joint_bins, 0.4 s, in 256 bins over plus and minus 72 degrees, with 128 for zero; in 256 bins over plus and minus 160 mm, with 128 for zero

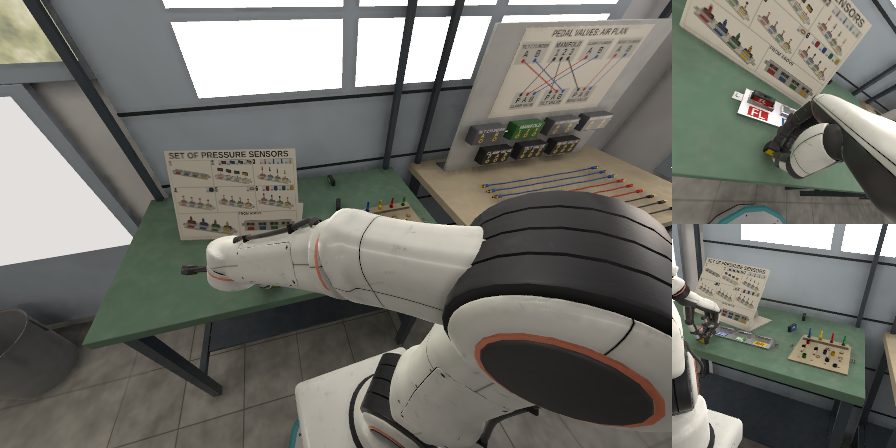R joints -42 -9 135 -62 53 80, 447 201 895, 0 1 -100, 94 -35 0, 13, tips 22 49 176, 34 83 178, 9 84 178, -14 57 87, -30 57 79. Torso joints 422. Base. Camera 19 133 1492, 69 -21 -70, -30 -95 0

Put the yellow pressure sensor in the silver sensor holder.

128 127 128 129 129 126 0 128 128 128 128 128 128 128 128 128 128 129 125 127 129 125 128 128 128 128
